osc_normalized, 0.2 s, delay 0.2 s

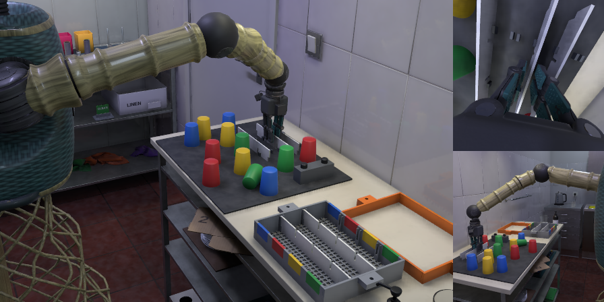R 867 147 48, 0 0 -100, 98 21 0, 19. Base. Camera 227 -1512 841, 25 87 -44, 96 -27 1

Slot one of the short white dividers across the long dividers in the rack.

[0.002, 0.000, -0.005, -0.005, -0.013, 0.001, 1.00, 0.000, 0.000, 0.000]
